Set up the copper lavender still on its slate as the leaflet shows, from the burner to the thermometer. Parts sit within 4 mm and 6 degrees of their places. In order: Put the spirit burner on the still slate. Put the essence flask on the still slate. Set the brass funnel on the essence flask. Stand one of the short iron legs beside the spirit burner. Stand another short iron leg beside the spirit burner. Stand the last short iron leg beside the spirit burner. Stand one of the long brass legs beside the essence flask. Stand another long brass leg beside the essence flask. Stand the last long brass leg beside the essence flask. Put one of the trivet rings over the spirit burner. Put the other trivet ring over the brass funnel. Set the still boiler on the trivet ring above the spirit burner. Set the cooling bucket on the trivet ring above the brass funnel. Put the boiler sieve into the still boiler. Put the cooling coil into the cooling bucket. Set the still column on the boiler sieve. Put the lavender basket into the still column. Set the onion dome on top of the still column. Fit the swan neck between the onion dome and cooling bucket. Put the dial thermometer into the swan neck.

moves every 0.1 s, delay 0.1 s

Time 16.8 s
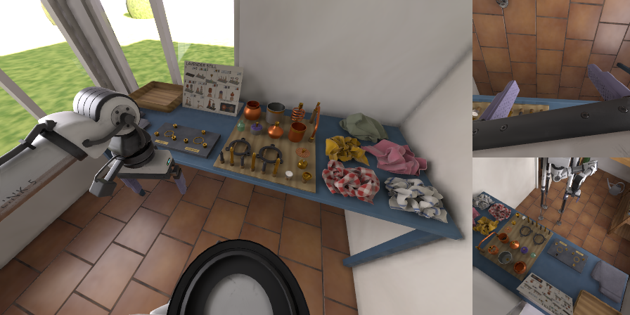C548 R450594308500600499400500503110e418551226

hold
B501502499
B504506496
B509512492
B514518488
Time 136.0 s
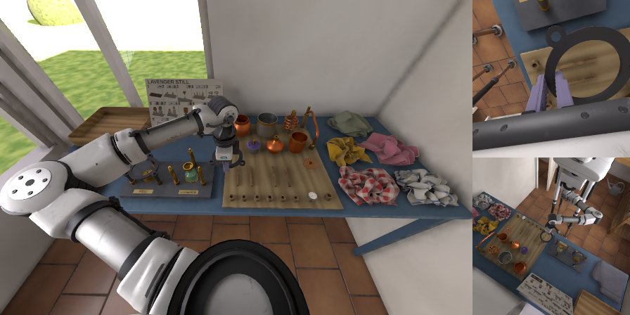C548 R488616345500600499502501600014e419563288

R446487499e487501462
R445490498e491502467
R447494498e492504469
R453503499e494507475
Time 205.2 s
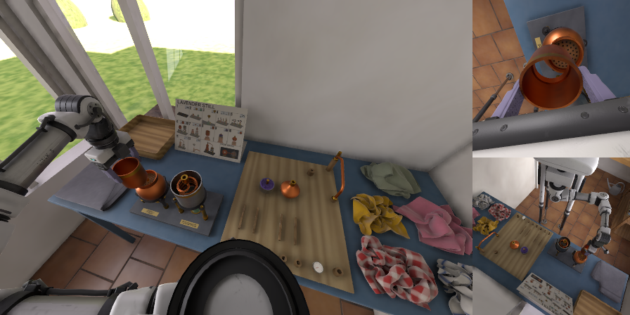C548 R408611339500600499527501596082e411563250

R503514511e499506509
R501512503e499504502
R501510500e500502499
R500509500
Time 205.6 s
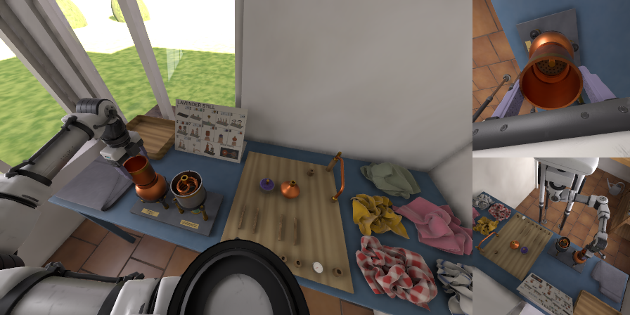C548 R410617345500600499527501596082e411567256

R500508500
hold
hold
hold
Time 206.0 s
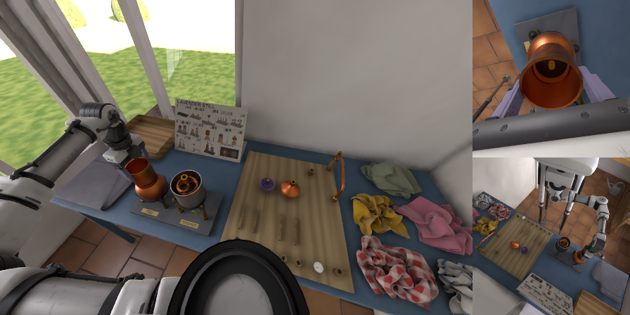C548 R410620345500600499527501596082e410567256

R500500500
R500501499
R501503499
R500504499500500500514
R500502500
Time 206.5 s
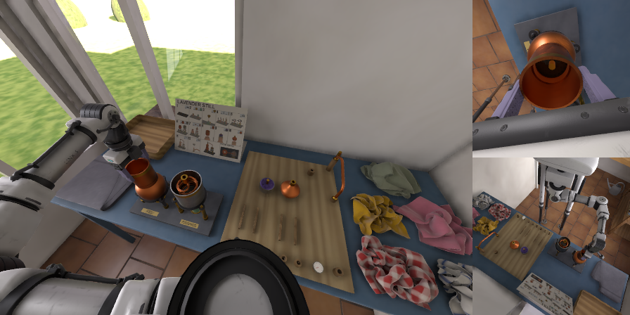C548 R410620345500600499527501596082e410567255

hold
hold
hold
hold
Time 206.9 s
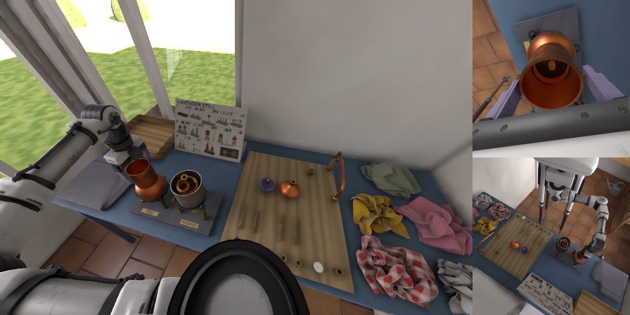C548 R410621345500600499527501596096e410568255

R500499500
R500491500
R501481501
R505469503e502484504
R513461505500500500460e504477508
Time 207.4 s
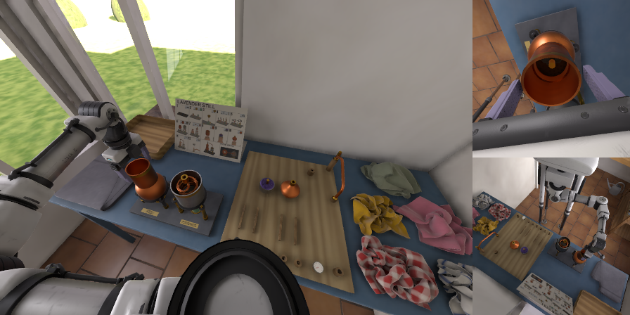C548 R410617345500600499527501596096e411566255

R526463511500500500460e505478514
R540473516500500500460e505485519
R549489519e505490524
R552501519e505495526
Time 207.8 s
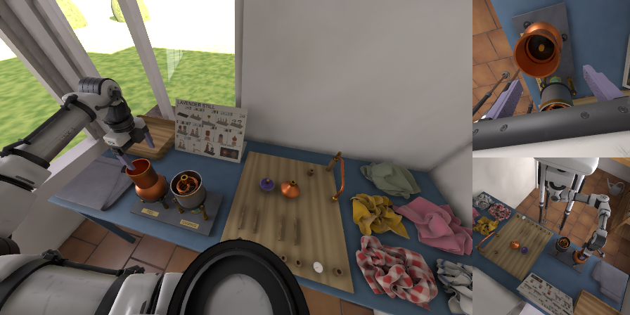C548 R420604349500600499527501596096e412559261

R554511517500500499460e505500527
R554515516500500499460e505503528
R554517514e506503528
R554517513e508503530
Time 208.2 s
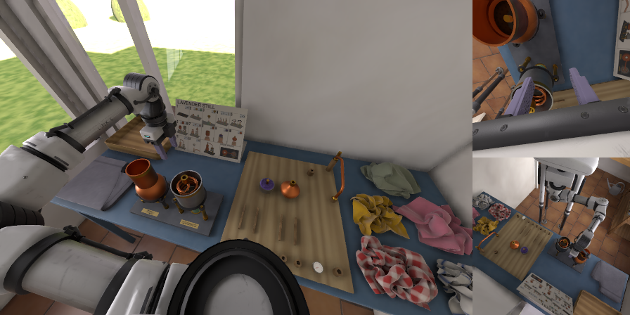C548 R442607356500600499527501596056e414558271

R554517511e509505531
R554516511e511503532
R555516509e513503533
R555517507e515504534
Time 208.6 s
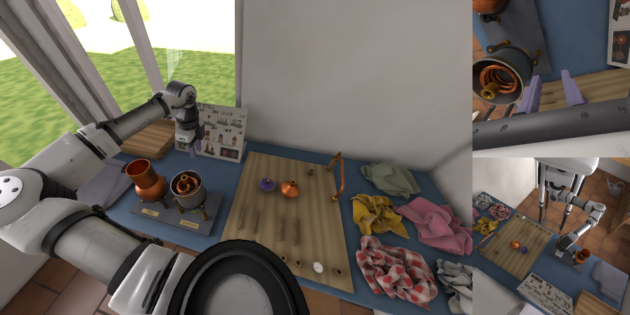C548 R464614361499600499527501596032e418559284

R555517505e517506535
R555517504e519503534
R555517502e521504534
R555518501e523505534
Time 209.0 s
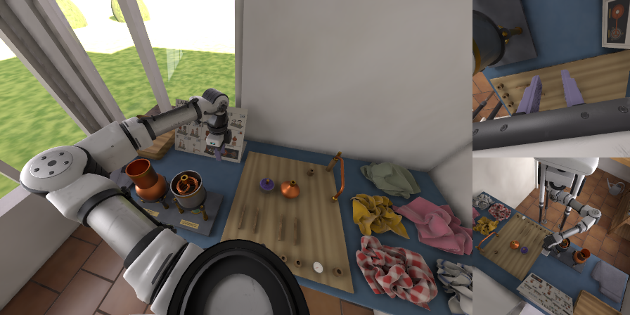C548 R487621363499600499527501596032e425561298

R554519500e525508534
R554521498e528509534
R553523496e529509532
R551525495
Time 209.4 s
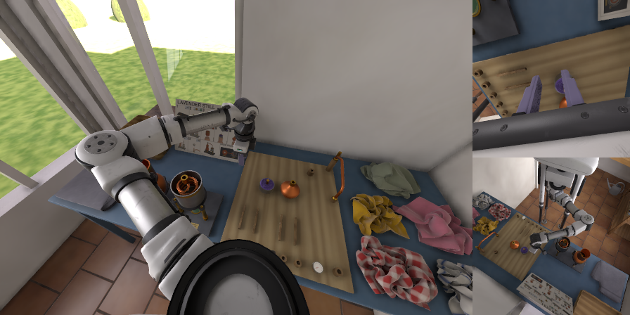C548 R509628363499600499527501596032e436563312

R549529495
R546532495
R537535495e527517521
R527535495e521515515
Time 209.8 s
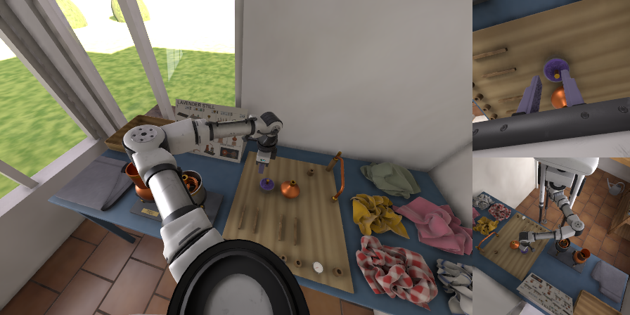C548 R529640361499600499527501596032e448570325

R515529497
R506521499
R501512500
hold
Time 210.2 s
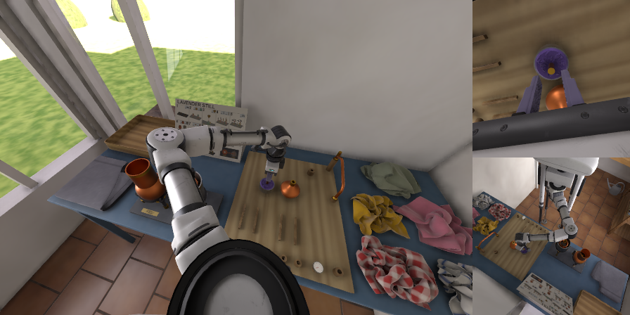C548 R537652360499600499527501596032e455575329

hold
hold
R500505500
R500511500
R500517500
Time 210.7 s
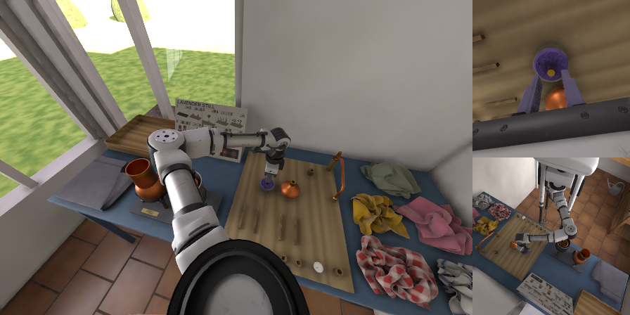C548 R537654360499600499527501596032e455576329

R500518500
R500516500
R500512500
R500507500
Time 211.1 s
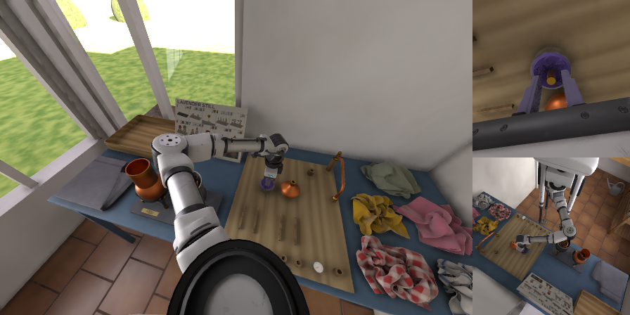C548 R537660360499600499527501596032e455580329

hold
hold
R500500500500500500468
hold
hold
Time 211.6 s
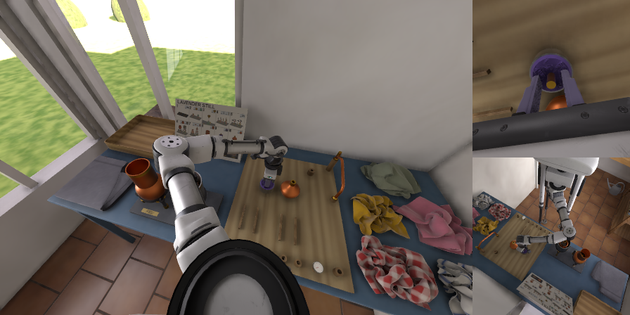C548 R537662360499600499527501596032e455581330

hold
hold
hold
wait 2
R500491500e499491501
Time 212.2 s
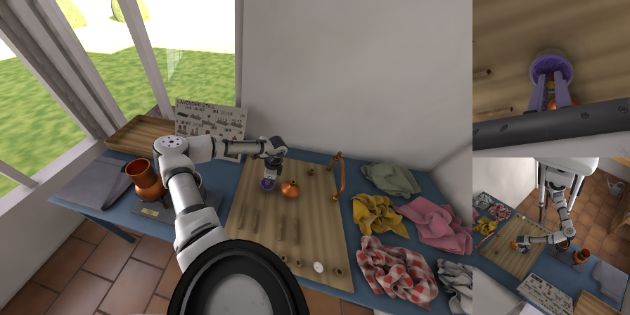C548 R537662360499600499527501596011e455581330

R499480500
R497467500
R493459501
R486452502e486475490
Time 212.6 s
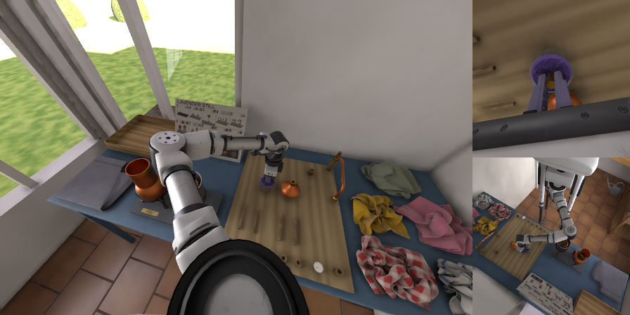C548 R536655360499600499527501596011e454577329

R479450502e482473486
R470452502e478473481
R464457502e475477477
R459462502e473482474
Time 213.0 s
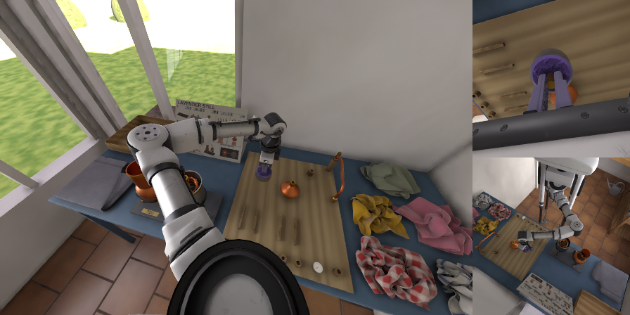C548 R528636361499600499527501596011e447567323

R455466501e472485471
R452470500e473486469
R450472500e473489467
R449475499e476490467
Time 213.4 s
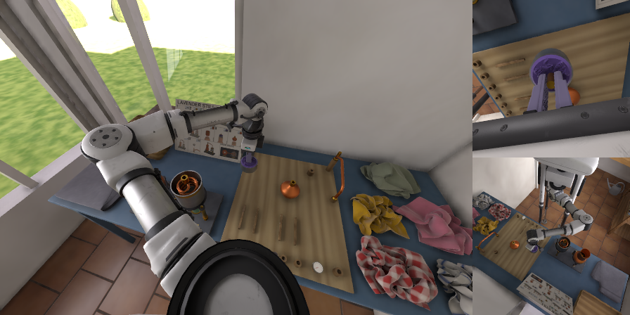C548 R510621361500600499527501596011e435560311

R448478497e477493466
R447480495e478495465
R446481494e480497465
R446482493e482498465
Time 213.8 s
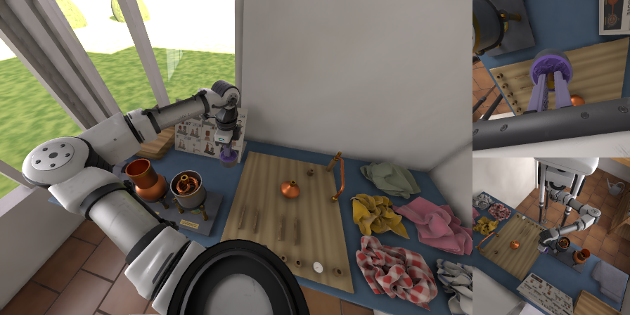C548 R489612360500600499527501596011e425557297

R446483492e484498465
R447483490e486498465
R447484489e488498466
R447484487e490498467
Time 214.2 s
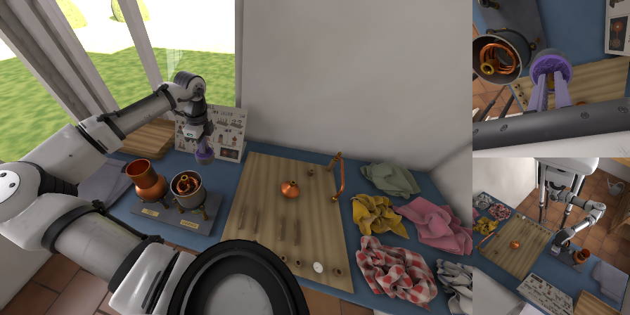C548 R467605357500600499527501596011e418557282

R447484486e492498468
R448484485e493499469
R448485483e495499472
R448486482e496499473
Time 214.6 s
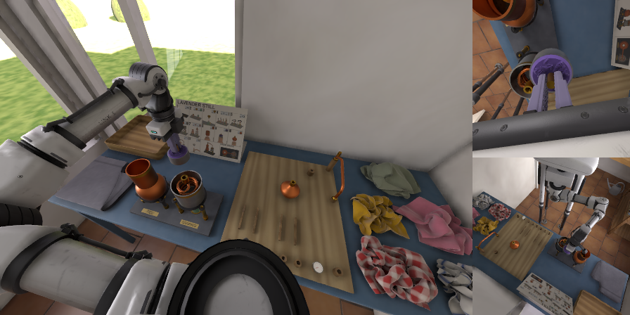C548 R445598351500600499527501596011e414556269

R448487480e499491471
R448489479e502484470
R449492478e501490473
R454499479e499501478
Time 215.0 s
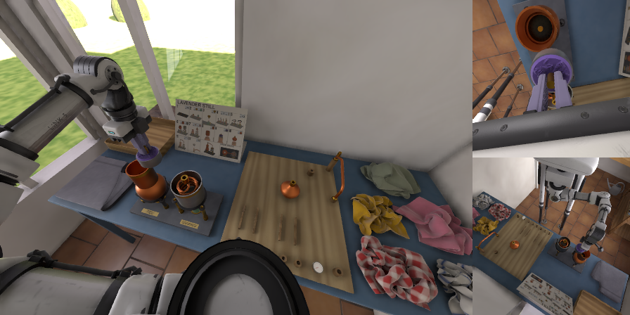C548 R424593343500600499527501596011e414553256

R461505482e498506482
R475511488
R489513494
R497510498
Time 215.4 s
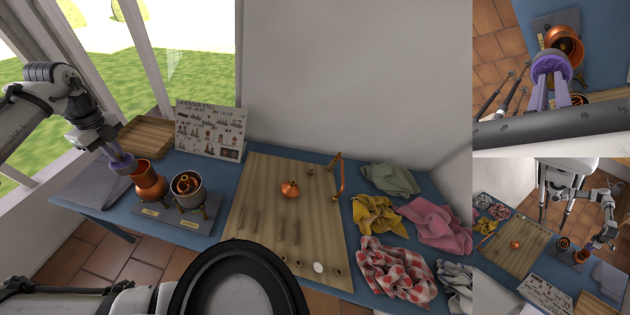C548 R408594336501600499527501596011e413555249

R499504500
hold
hold
R503500508
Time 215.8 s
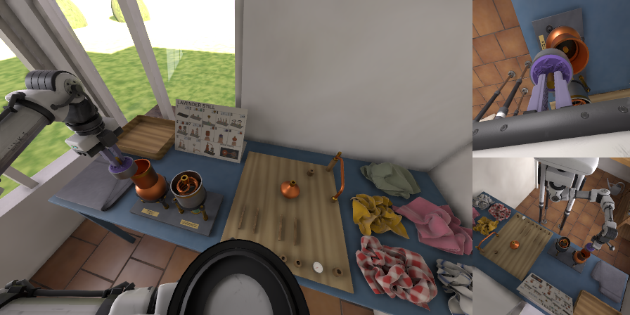C548 R407597335500600499527501596011e412556248

R505502516
R507508523
R507514523e500503521
R505518516
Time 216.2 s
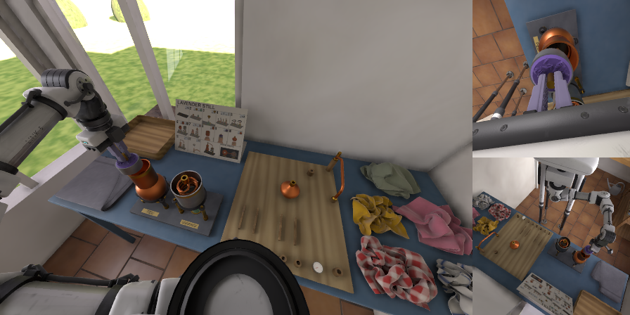C548 R409599342500600499527501596011e412557253

R502518506
R500519500
R500518499
R500518500
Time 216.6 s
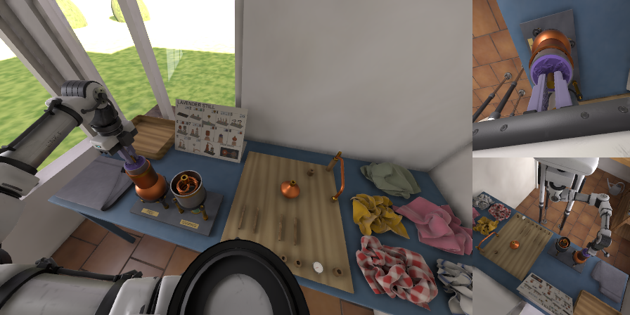C548 R410606345500600499527501596011e412560256

R500518500e499505499
R500518500
R500517500
R500518500
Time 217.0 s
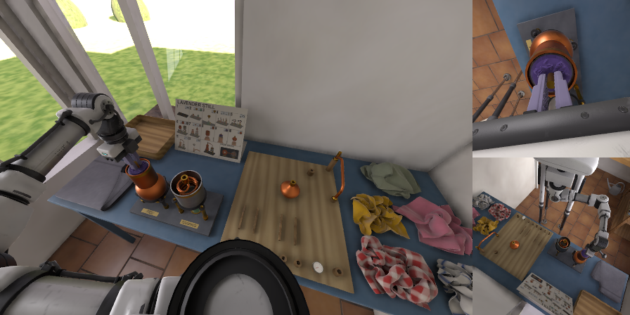C548 R410614345500600499527501596011e411563256

R500517500
R500511500
hold
hold
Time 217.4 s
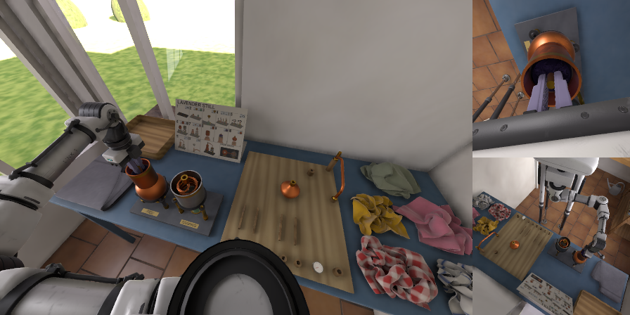C548 R410619345500600499527501596011e410567255

R500502500500500500515
hold
hold
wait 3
R501494500
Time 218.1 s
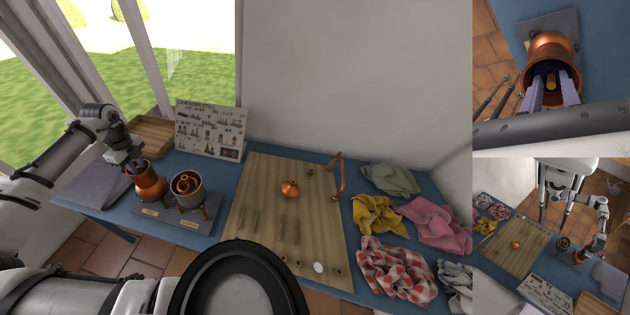C548 R410620345500600499527501596026e410567255

R501485500
R506475502e502486503
R514467505e504479507
R528471509500500500515
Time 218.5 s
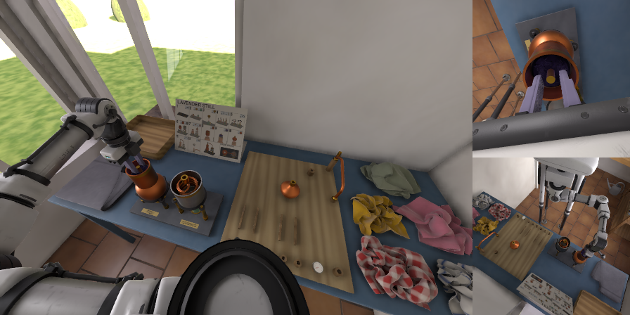C548 R411614345500600499527501596026e411564256

R543486512
R553500515e503496520
R557508515e504496524
R557511514e504498525
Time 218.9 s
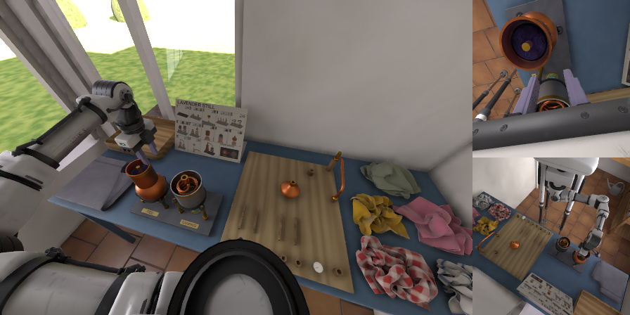C548 R427607350500600499527501596041e412559262

R557513512e505500527
R557513511e506502529
R557512510e508501531
R557512509e510501533
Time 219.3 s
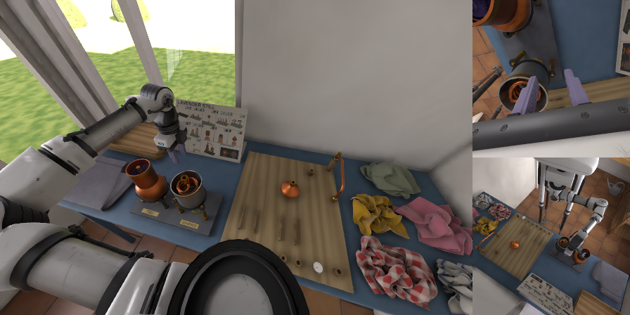C548 R450612355500600499527501596041e414559273

R557512508e512500534
R558512507e514501536
R558511506e517502538
R558512504e519503538
